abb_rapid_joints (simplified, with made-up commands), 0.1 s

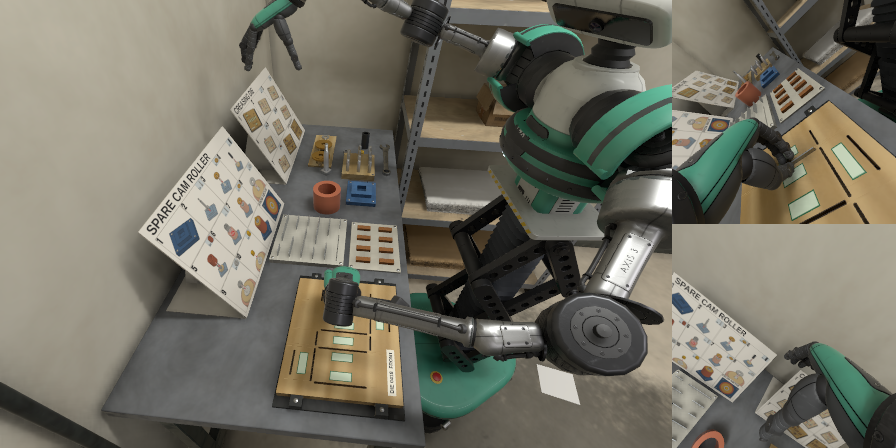R joints 106 24 -77 55 -107 82 -150, 655 -159 432, -3 1 -100, 100 0 -3, 96, tips 15 -12 123, 21 106 124, 4 106 125, -13 107 122, -28 104 102. L joints 46 49 -56 76 107 -72 -86, 465 217 38, 1 -11 -99, 9 99 -11, 2, tips 15 -38 124, 23 -55 125, 6 -55 125, -10 -43 56, -22 -41 51. Torso joints 363. Base. Camera 506 624 657, -1 -73 -68, -100 -1 3
T_ROB_R: MoveAbsJ [106.1,24.0,-77.3,54.7,-107.1,82.1,-150.0], v10, fine, tool0;
T_ROB_R: g_MoveTo 96.0;
T_ROB_R: Set_thumb [15.0,-12.0,123.1];
T_ROB_R: Set_index [21.1,105.6,124.2];
T_ROB_R: Set_middle [3.9,106.3,125.3];
T_ROB_R: Set_ring [-12.5,106.7,121.6];
T_ROB_R: Set_little [-28.2,104.4,102.2];
T_ROB_L: MoveAbsJ [46.4,49.1,-56.3,75.6,107.4,-72.0,-86.4], v10, fine, tool0;
T_ROB_L: g_MoveTo 2.1;
T_ROB_L: Set_thumb [15.3,-37.9,123.9];
T_ROB_L: Set_index [23.3,-54.9,125.1];
T_ROB_L: Set_middle [6.3,-54.9,125.0];
T_ROB_L: Set_ring [-9.9,-42.8,56.2];
T_ROB_L: Set_little [-21.8,-41.5,50.8];
Set_torso [362.9];
Set_base [0.0,0.0,0.0];

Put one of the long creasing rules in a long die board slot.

T_ROB_L: MoveAbsJ [46.7,49.4,-56.1,76.3,107.5,-72.4,-85.8], v30, fine, tool0;
T_ROB_L: g_MoveTo 8.8;
T_ROB_L: Set_thumb [15.3,-34.9,123.9];
T_ROB_L: Set_index [23.3,-59.9,125.1];
T_ROB_L: Set_middle [6.3,-59.9,124.9];
T_ROB_L: Set_ring [-9.9,-41.8,58.2];
T_ROB_L: Set_little [-21.8,-40.4,51.8];
Set_base [0.0,-0.2,0.0];
